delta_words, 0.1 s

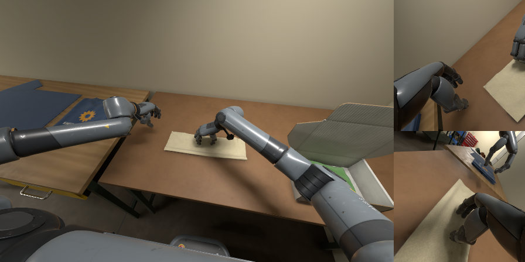R 46 600 445, 0 100 1, -99 0 15, 45, tips 17 16 124, 26 78 125, 6 78 125, -15 78 121. L -208 489 497, 6 99 15, -34 16 -93, 40, tips 17 -19 124, 26 -75 125, 6 -75 125, -15 -75 121. Base. Head 9 49. Camera 626, 0 75 66, 100 0 0

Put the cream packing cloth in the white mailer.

R down 1 close 1t500500500i500500500m500500500r500500500 L open 1t500499500i500501500m500501500r500500500 B500500500
